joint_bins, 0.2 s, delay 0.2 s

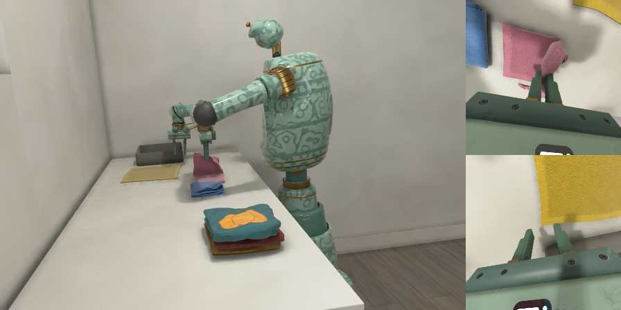R joints 71 26 -70 73 98 -107 -27, 573 -176 875, 5 -1 -100, 97 24 5, 38. L joints 79 31 -89 116 -140 100 67, 395 74 903, 3 -10 -99, 23 -97 10, 8. Torso joints 332. Base. Camera 102 1774 1282, 10 -97 -22, -99 -9 -6

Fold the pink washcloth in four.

128 128 128 128 128 128 128 88 109 152 137 137 131 99 123 15 128 128 128 128
